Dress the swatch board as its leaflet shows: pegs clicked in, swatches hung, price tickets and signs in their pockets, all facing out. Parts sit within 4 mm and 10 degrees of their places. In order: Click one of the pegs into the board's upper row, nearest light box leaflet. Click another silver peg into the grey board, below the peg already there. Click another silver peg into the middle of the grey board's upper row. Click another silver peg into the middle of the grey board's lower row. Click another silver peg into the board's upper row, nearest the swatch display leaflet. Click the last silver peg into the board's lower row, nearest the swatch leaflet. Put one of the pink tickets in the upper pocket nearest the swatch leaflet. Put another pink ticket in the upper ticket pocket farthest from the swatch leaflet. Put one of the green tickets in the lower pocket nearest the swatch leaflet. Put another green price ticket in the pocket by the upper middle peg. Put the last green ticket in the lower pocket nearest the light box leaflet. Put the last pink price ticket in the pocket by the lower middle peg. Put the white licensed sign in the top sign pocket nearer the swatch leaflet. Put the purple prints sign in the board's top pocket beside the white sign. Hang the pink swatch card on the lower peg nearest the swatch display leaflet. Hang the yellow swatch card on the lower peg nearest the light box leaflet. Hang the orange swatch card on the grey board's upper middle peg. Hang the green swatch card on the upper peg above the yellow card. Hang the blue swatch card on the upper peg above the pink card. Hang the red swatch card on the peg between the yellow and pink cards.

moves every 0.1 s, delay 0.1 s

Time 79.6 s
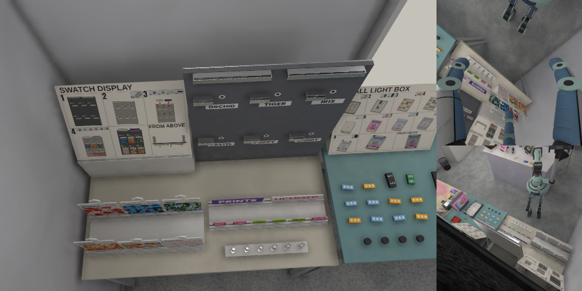C566 R535724226500600501405500470142t500418647i571541647m429541647e575685152

hold
B504501497
B513504491
B526508482
B539511474
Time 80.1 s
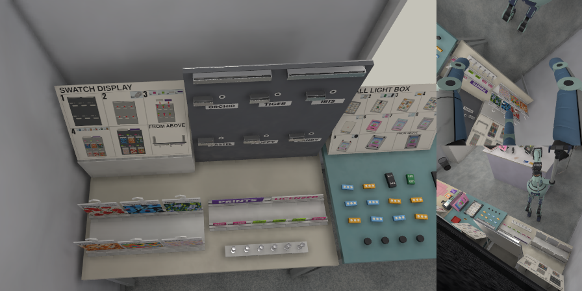C566 R535723231499600501404500473142t500418647i571541647m429541647e572685157

B549513467
B555514462
B559515459
B558515460
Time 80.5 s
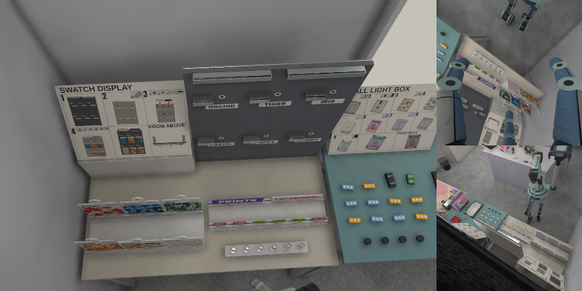C566 R531724257500600501401500484142t500418647i571541647m429541647e560685178

B555514462
B549512466
B540510473
B528508480
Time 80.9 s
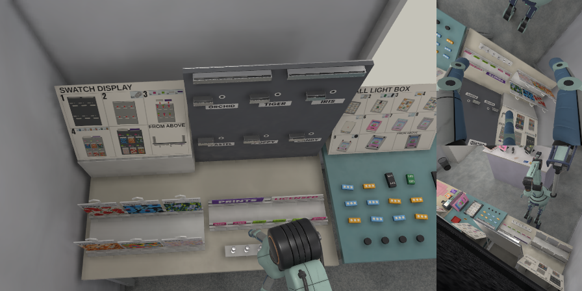C566 R531724281500600501400500494142t500418647i571541647m429541647e552685199

B515505489
hold
hold
hold
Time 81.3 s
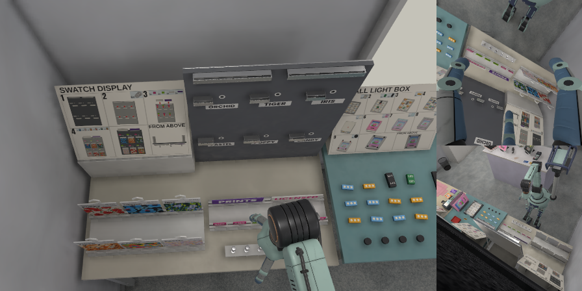C566 R531724284500600501400500496142t500418647i571541647m429541647e550685203

hold
hold
hold
hold
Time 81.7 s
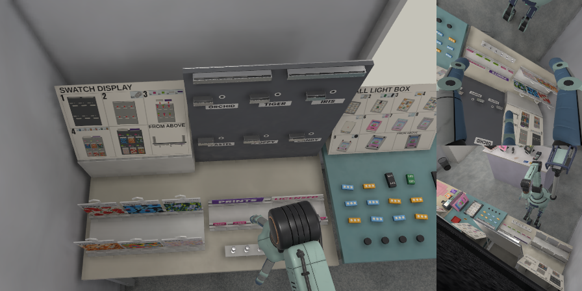C566 R531724284500600501400500496142t500418647i571541647m429541647e550685203

hold
R500496500e500497500
R500489500e500490500
R500482500e500483500
R500477501e500480500
